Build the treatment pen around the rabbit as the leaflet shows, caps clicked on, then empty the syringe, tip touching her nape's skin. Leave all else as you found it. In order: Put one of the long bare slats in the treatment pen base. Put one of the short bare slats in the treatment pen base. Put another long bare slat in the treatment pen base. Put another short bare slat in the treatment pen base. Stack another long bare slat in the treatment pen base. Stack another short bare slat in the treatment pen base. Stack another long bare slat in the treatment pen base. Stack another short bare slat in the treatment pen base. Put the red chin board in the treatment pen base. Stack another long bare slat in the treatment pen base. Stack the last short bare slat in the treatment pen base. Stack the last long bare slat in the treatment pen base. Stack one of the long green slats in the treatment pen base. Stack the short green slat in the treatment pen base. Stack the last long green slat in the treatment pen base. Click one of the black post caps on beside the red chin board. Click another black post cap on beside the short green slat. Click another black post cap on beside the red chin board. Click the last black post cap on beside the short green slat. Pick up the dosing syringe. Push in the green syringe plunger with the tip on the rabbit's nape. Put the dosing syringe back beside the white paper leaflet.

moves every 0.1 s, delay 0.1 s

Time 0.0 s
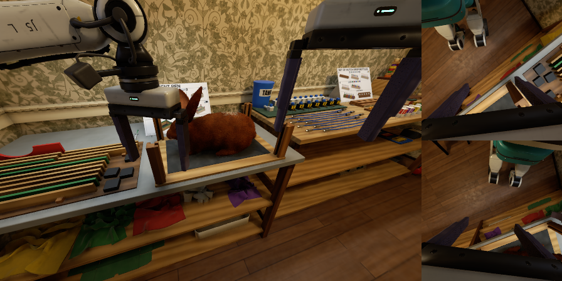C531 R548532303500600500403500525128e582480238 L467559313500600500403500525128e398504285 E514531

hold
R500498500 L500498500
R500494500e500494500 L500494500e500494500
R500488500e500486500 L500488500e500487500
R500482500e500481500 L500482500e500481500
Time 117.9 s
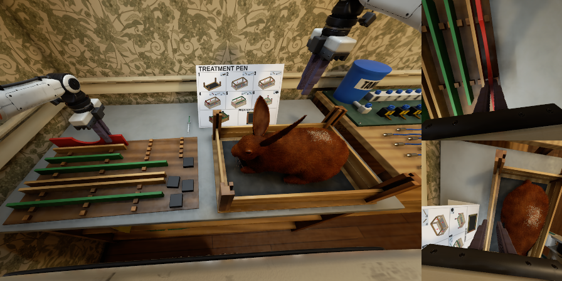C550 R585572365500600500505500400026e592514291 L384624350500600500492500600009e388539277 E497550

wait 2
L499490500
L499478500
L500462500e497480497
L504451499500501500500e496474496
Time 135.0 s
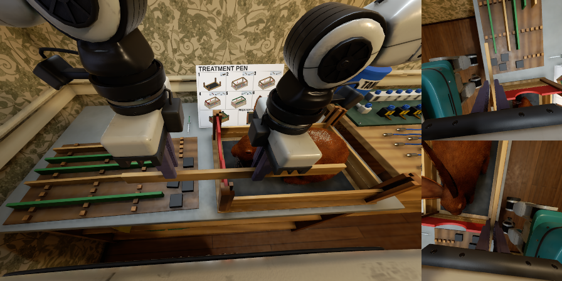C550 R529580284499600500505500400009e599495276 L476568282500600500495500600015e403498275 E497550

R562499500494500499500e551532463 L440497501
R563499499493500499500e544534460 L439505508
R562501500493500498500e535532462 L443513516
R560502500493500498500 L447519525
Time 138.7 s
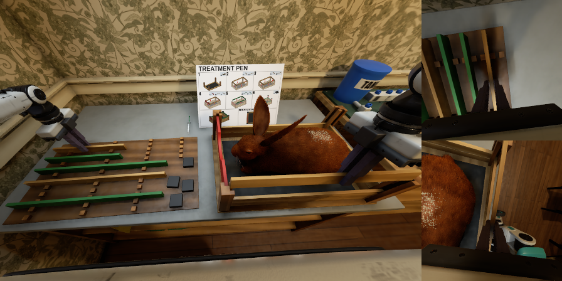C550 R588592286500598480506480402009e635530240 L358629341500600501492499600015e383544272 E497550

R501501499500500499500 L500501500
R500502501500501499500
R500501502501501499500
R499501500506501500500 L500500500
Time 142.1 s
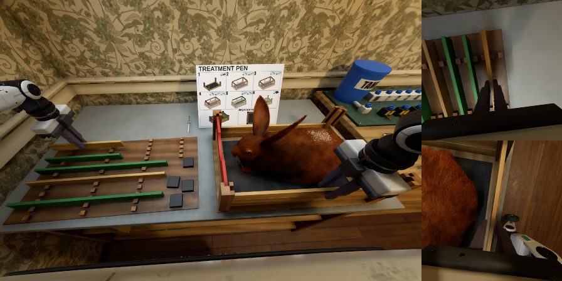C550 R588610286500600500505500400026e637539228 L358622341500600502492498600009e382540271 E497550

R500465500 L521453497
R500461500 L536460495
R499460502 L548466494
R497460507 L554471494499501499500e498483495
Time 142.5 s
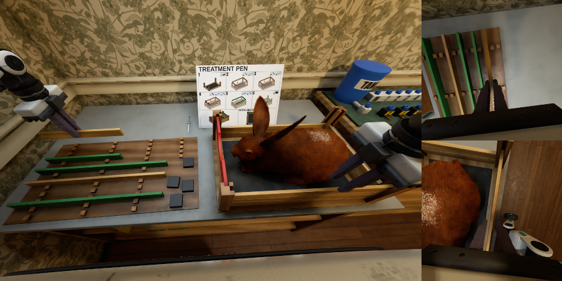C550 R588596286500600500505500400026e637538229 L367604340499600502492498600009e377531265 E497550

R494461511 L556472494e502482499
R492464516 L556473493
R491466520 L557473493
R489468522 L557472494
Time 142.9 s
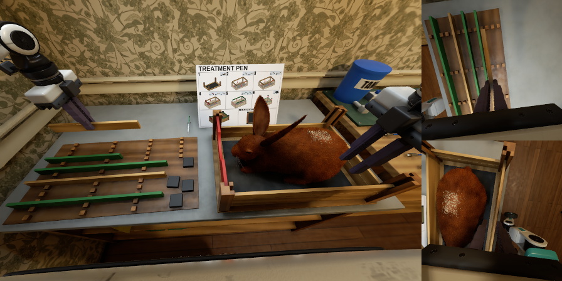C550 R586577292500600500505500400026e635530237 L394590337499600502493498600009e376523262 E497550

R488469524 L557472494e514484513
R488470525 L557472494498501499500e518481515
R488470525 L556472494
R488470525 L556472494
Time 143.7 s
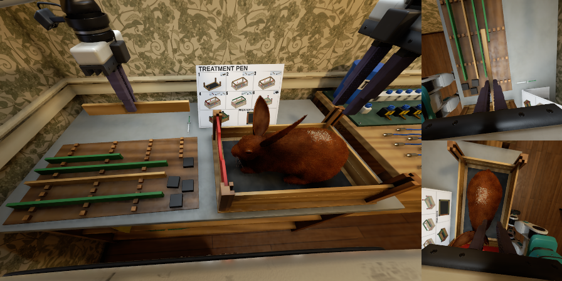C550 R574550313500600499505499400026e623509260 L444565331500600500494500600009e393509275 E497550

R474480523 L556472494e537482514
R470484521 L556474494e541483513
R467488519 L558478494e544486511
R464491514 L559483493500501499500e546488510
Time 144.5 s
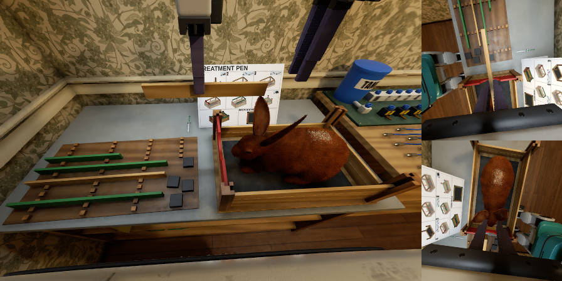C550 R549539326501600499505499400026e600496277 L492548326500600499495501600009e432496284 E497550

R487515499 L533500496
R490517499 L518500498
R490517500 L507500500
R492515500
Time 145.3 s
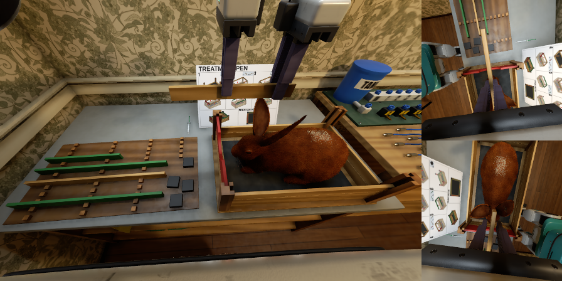C550 R539551326500600500505500400026e597499281 L508548324500600500495500600009e446497285 E497550

hold
hold
R500500500500500500474
hold
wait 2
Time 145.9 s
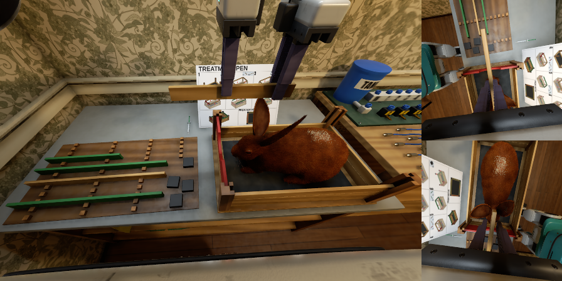C550 R539551326500600500505500400016e597499281 L508548324500600500495500600009e446497285 E497550

hold
hold
hold
hold
L500500500500500500510
L500500500500500500506
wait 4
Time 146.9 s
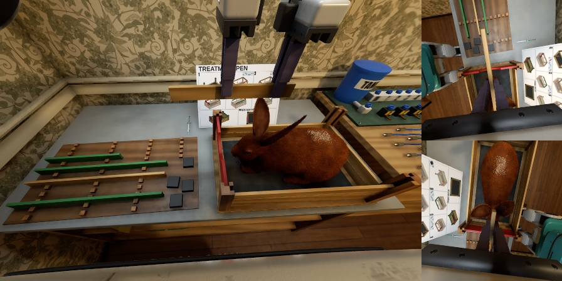C550 R539551326500600500505500400009e597499281 L508548324500600500495500600019e446497285 E497550

hold
hold
hold
hold
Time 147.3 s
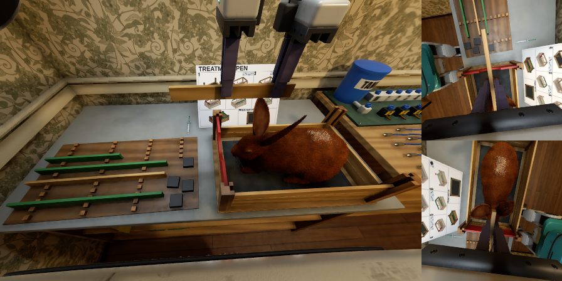C550 R539551326500600500505500400009e597499281 L508548324500600500495500600015e446497285 E497550

R504500500 L500495500
R513500500e509500494 L500485500
R527499501e517502489 L490478499
R543499502e526508484 L472475498
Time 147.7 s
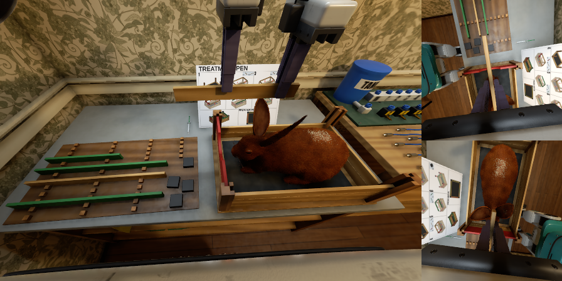C550 R544551326500600500505500400009e599500280 L508544324500600500495500600015e447496284 E497550

R548500502501505500500e527509482 L454481497
R543500502501513499500 L442493496
R537499502502520498500 L438508494e439503493
R534499502503525497500 L440523492e439509491
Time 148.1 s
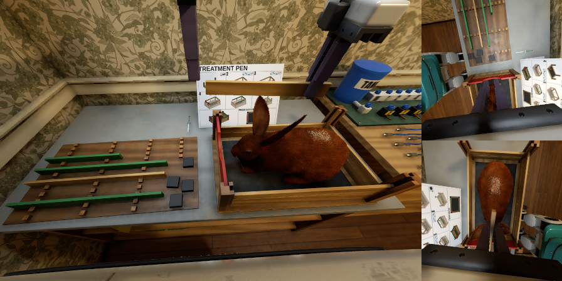C550 R563551327500600501492501400009e610503272 L486538322501600501495499600015e430493282 E497550

R535500501503527497500 L444531491e442515489
R536500501503528498500 L445534491e447519487
R536501501503528498500 L445535490e450522483
R536501500503527497500 L445535490e453523480
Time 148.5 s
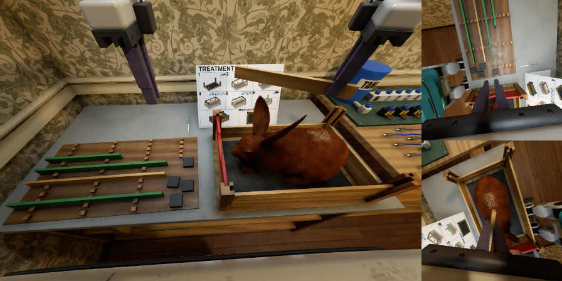C550 R579551327505600505452507413009e616504266 L461552319501600501495500600015e404499277 E497550

R536503498503527497500 L446535490499499501500e456524477
R536506496503527498500 L446535491e460524474
R539513491503525498500 L446535491e463525471
R545522485502522498500 L446534490e466525468
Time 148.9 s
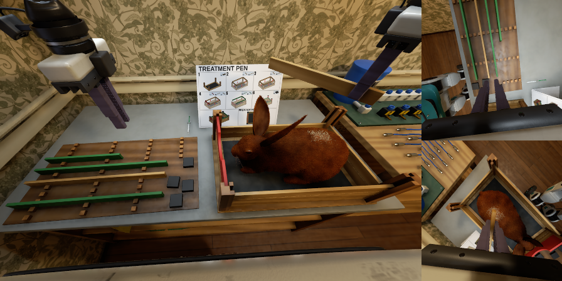C550 R593552326510599506424512436009e622507260 L440566315500600500494500600015e384510266 E497550

R547529480502520498500 L446535490500499500500e470524466
R545533477502518498500 L446535491
R543535475502517498500 L445535491
R543536475502517499500 L445535490
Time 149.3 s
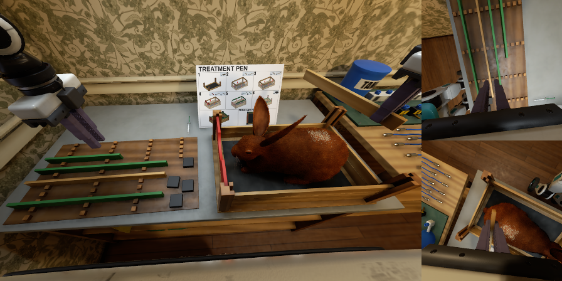C550 R615567317515599505407516467009e631519248 L413584310501600500493500600015e370521251 E497550

R542535476502517499500 L446534490
R538532478501516498500 L446534491
R533528481501512498500 L447535491
R526523485500506499500 L449535492500499501500
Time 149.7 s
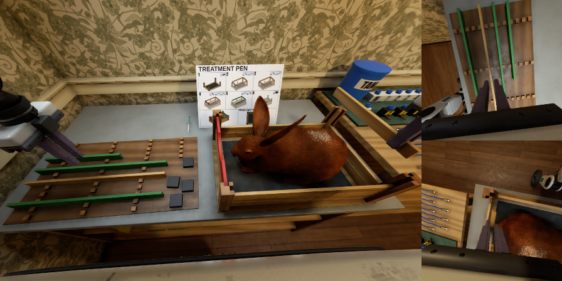C550 R633582307518598504402518492009e636533234 L389599306501600500493500600015e364530237 E497550

R520518488500502499500 L457535493
R516514491 L470537495
R510509494 L482534497
R504504498 L492528499
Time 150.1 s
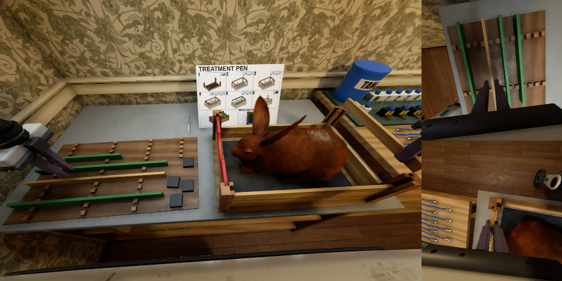C550 R641589302519598503402519495009e637540227 L373613303501600500492501600015e362535230 E497550

L498518500
L499508500
hold
L500499500
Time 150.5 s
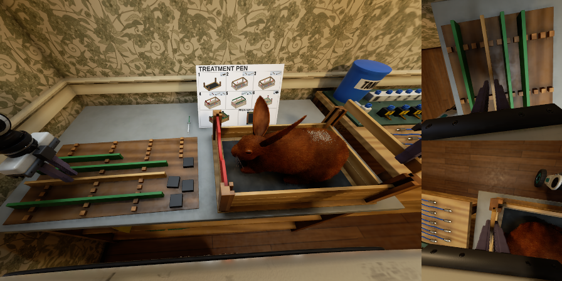C550 R642590301519598503402519495009e637540226 L371622303500600500492500600015e362536231 E497550

hold
hold
R500501501501501501500 L500504500
R501503501 L500508500
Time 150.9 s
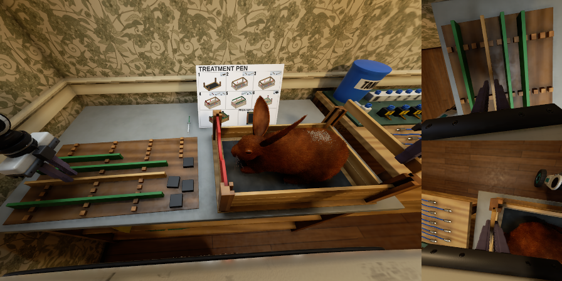C550 R642590301519598503402519495009e637540226 L371622303500600500492500600015e362536231 E497550

R501505501e501501499 L500510500e501498504
R500506500e499505499 L500510500
R497505499501501500500e500505498 L500510501
R496502499501502500500 L500512499
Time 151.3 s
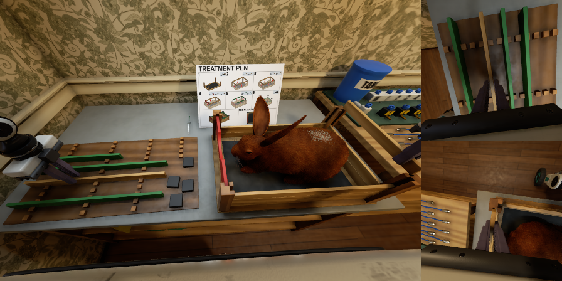C550 R642592301518598503402519496009e637541226 L371626303500600500492500600015e362535232 E497550

R498502497 L500510500
R501501497499499500500 L500508500
L500505500
R501500499499500500500
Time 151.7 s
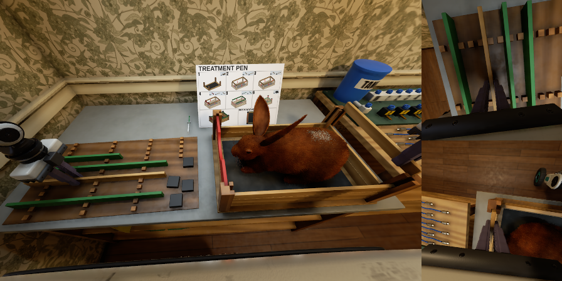C550 R641593301519598503402519497009e637542225 L371630303500600500492500600015e363536233 E497550

R500500500499499500500
R499500500499498501500
R500501501499499506500
R501502501499501511500
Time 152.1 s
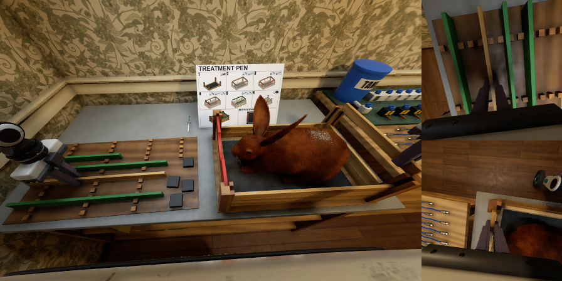C550 R641593300518598502402518495009e637541226 L371630303500600500492500600015e363536233 E497550

R501504501500501512500
R500505501500500511500
R500503500500500506500
hold
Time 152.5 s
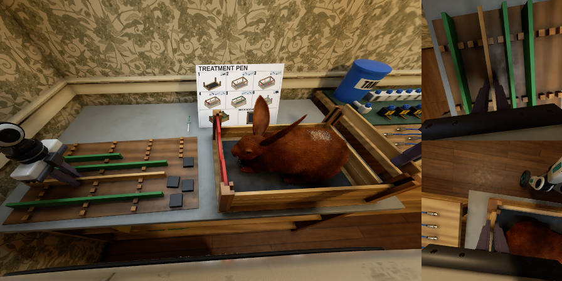C550 R642595301500600500400500495009e637540227 L371630303500600500492500600015e363536233 E497550

hold
R500506500 L500500500500500500485
R501515500
R501526500
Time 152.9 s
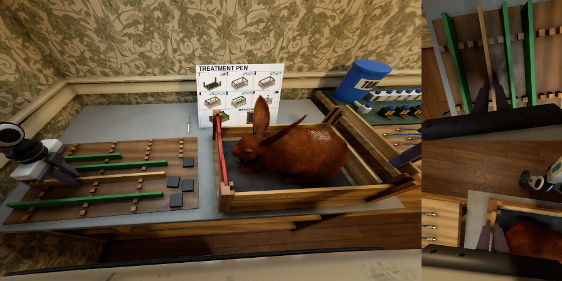C550 R642597301500600500400500495009e637541226 L371630303500600500492500600015e363536233 E497550

R500533500500501500500
R500531500
R500525500
R500517500
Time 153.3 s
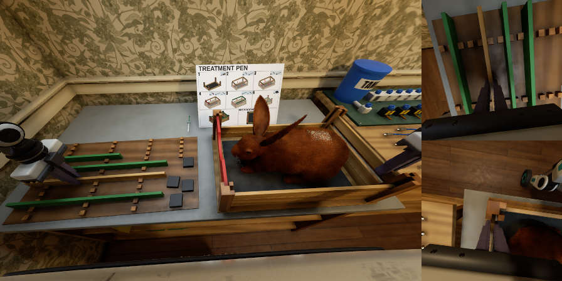C550 R642610301500600500400500495009e637541226 L371630303500600500492500600009e363536233 E497550

R500510500
R500505500
hold
hold
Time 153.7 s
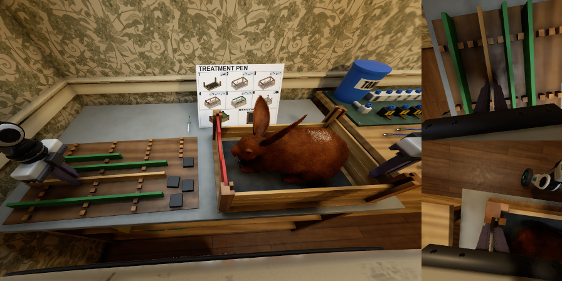C550 R642613301500600500400500495009e637541226 L371630303500600500492500600009e363536233 E497550

R501502500500500501517
hold
hold
hold
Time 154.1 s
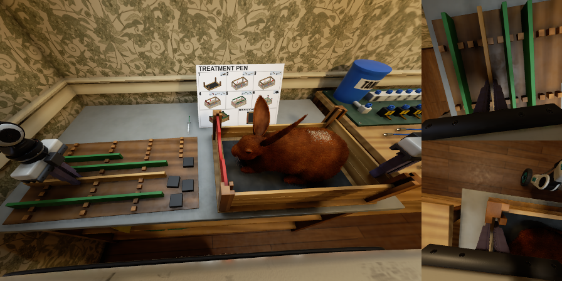C550 R642613301499600500400499495009e637541226 L371630303500600500492500600009e363536233 E497550

hold
hold
R500494500 L500496500
R500485500 L500490500
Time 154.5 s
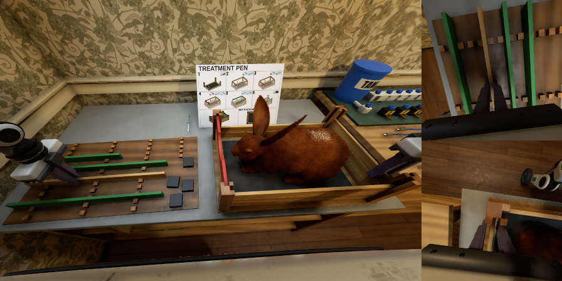C550 R642614301499600500400499495026e637541226 L371630303500600500492500600009e363536233 E497550

R500471500 L500478500
R500455500 L501464500
R496444501 L503456501
R489440504 L507454502
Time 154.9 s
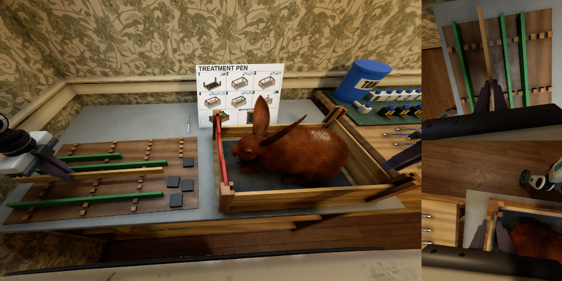C550 R642601301499600501400499496026e637540226 L371621303500600500492500600009e362535230 E497550

R483448507500494500500 L516456504
R480462508500482500500 L528459507
R476472509499474499500 L536461509e504486516
R470474512499472500500 L540462509
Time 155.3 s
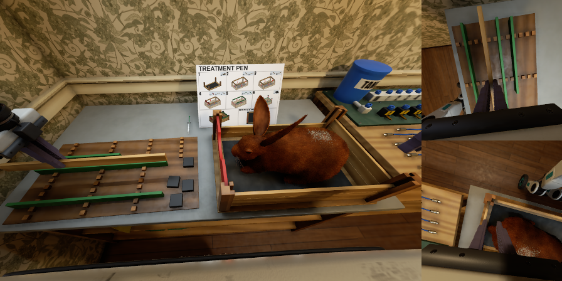C550 R636579303499600501401499483026e637536231 L378601305500600500492500600009e362533231 E497550

R465473514499471500500 L540463509500501499500
R463473515500471500500 L540464509
R463473515500472500500e492476523 L540464510
R463473515500472500500 L540463510500501500500
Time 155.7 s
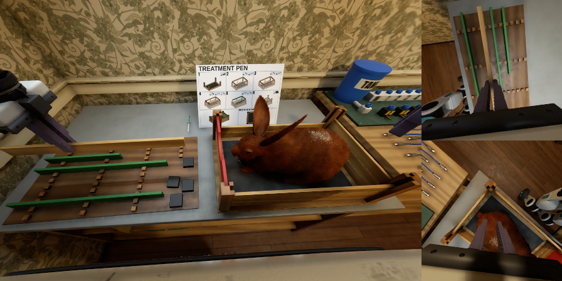C550 R619566310500600500421500438026e635528241 L398583309500600501493499600009e365526240 E497550

R463472515500471500500 L540463509
R463473514500471501500 L539464509
R463473514500472501500 L540464509e520476525
R463473514500472500500 L540464509500501499500e523474524
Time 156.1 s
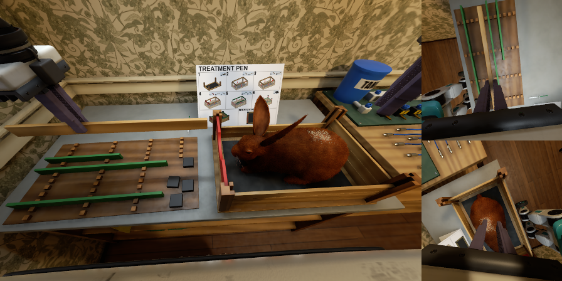C550 R602553316500600500456500410026e629517251 L416566313499600500494500600009e372517252 E497550

R463474514500472500500e480474522 L541466510e526476525
R463477513500472501500e478470516 L544470510e529478525
R459481512501477500500e476471514 L548476510e532480525
R450485511501487500500e473476518 L551482511e535483525
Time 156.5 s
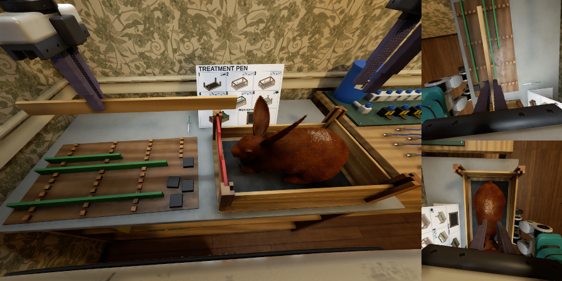C550 R586543322500600499497499400026e620505261 L435552317499600500494500600009e383506264 E497550

R443490509500495500500e471480522 L552489511e536486524
R438496508e469484522 L553495511e538489523
R437499507500500501500e467486522 L553499511e540492522
R437499506e464487521 L553500511e542494520
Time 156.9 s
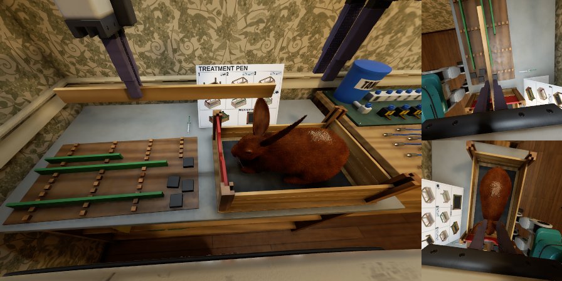C550 R560539326501600499505499400026e607496270 L458548322499600500494500600009e400499274 E497550

R437499506e460489520 L552500511e543495517
R437500505e457491519 L549500510e543497514
R444502505e461494516 L539500508e535499510
R456506504e469498512 L526500506e523500506
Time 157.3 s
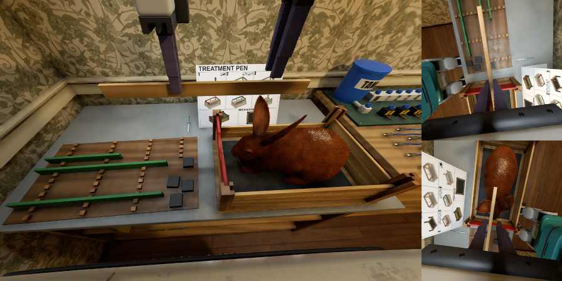C550 R535539329501600499505499400026e588490280 L478548326499600500494500600009e420497282 E497550

R468513502 L513500503
R478521500 L505500501
R485523500
R490521500
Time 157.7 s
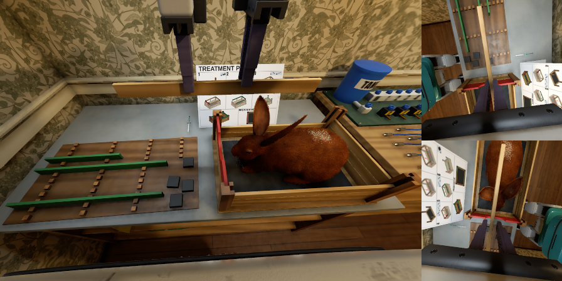C550 R519546329500600499505499400026e578491285 L486548328500600500494500600009e427497284 E497550

R493514500
R497506499
hold
hold
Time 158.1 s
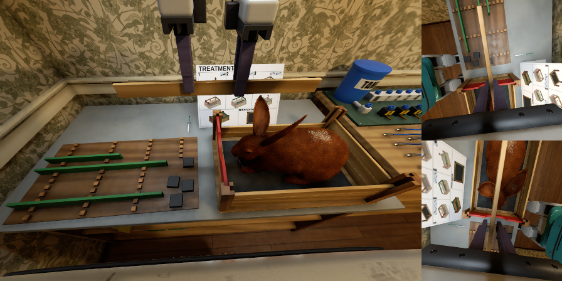C550 R517551329500600500505500400026e577494287 L485548328500600500495500600009e427497284 E497550

hold
R500500500500500500474
hold
hold
hold
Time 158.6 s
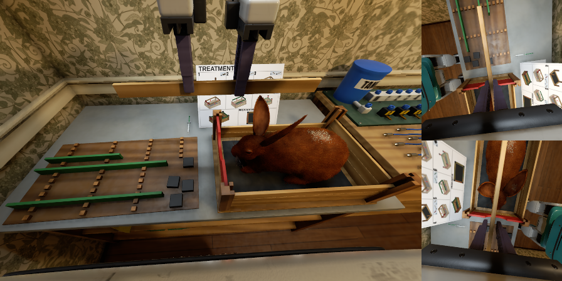C550 R517551329500600500505500400014e577494286 L485548328500600500495500600009e427497284 E497550

hold
hold
hold
hold
L500500500500500500510
R500500500500500500500 L500500500500500500506
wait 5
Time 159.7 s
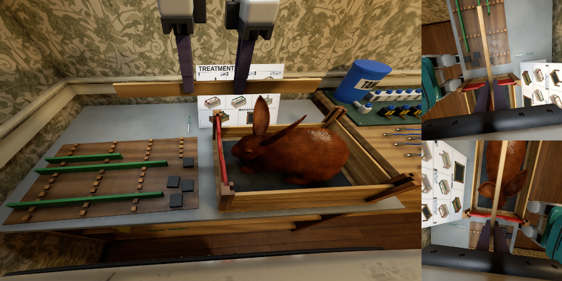C550 R517551329500600500505500400009e578494286 L485548328500600500495500600009e427497284 E497550

hold
R505500500 L500495500
R515499501e511498495 L500487500
R531499503e523500492 L492479499
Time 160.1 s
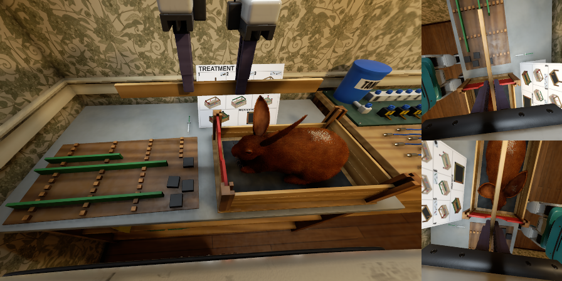C550 R518551329500600500505500400009e578494286 L485547328500600500495500600015e427497284 E497550

R548499506e535505489 L477475498
R556500516502500500500e535508489 L460478498
R554499530505500500500e527509492 L447488498
R551498541507500500500e518509496 L441500495e454499482
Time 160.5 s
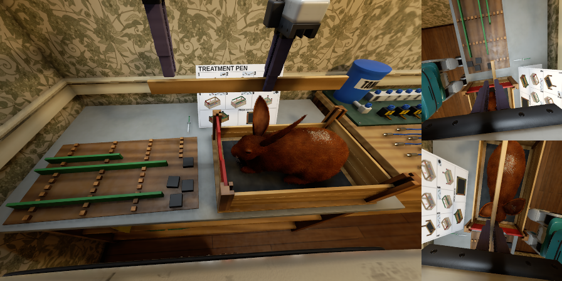C550 R536551333499600501505501400009e591495282 L475538327500600500495500600015e421494281 E497550

R550498546507500500500e512509499 L440510490e452501477
R550499546508501501500e508510501 L446520485e452509477
R549500546509501501500e506510503 L452531481e453517478
R545511540507500500500e506513504 L456537479e455522477
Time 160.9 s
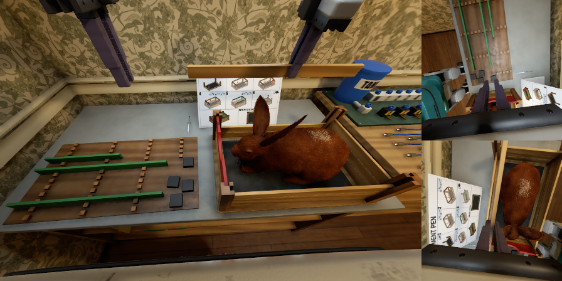C550 R562550354498599513505513401009e597500281 L448543322500600501495499600015e400496271 E497550

R537528529505500500500e510517503 L457538478499499500500e459524474
R528542517e515520500 L457538477e462525472
R521550508e518521498 L457538477e466527469
R516554503e517522497 L457538478e470528468
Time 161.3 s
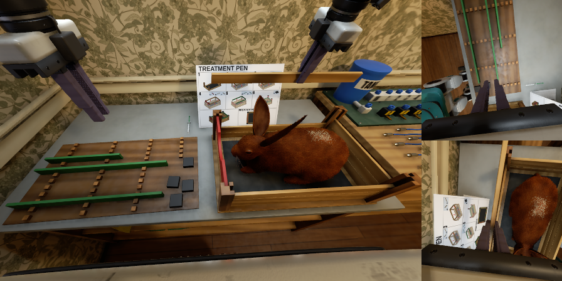C550 R576561365497598518505518402009e601507282 L431559313501600500494500600015e380506259 E497550

R514554501501500500500e515522497 L457538478e473528466
R512546500 L457538478
R509533500 L457538477
R505518500 L457538477499499500500
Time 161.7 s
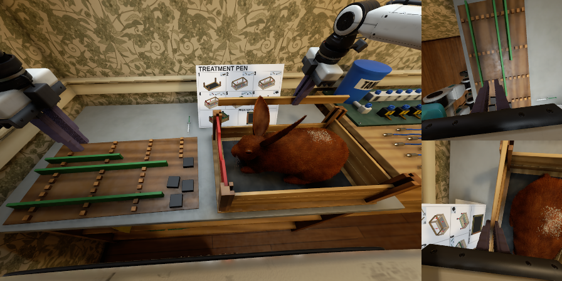C550 R583586366498598519505519402009e608517282 L409578302501600500494500600015e367519244 E497550

R502506500 L457538478
L457538478
L457538478
L459537479500499501500
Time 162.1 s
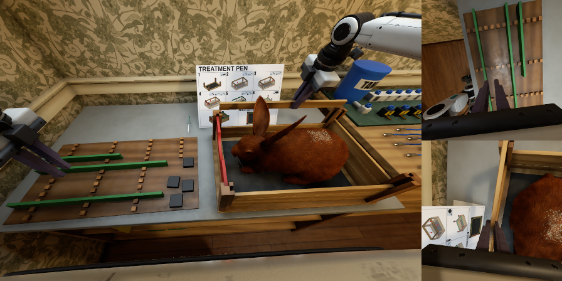C550 R584589366498598519505519402009e609519281 L390595293501600499493501600015e362532226 E497550

L462537480
L469537484
R500500500 L478538489
L487533494
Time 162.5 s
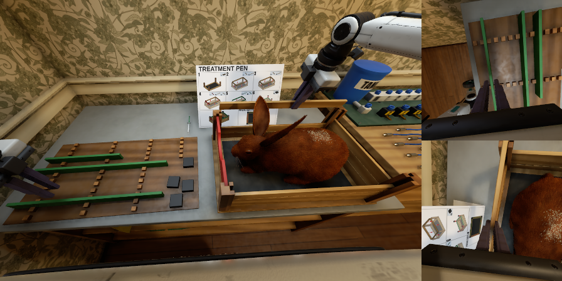C550 R584589366498598519505519402009e609519281 L375612285501600499492501600015e361539212 E497550

L495526497
L498516499
L500507500
hold
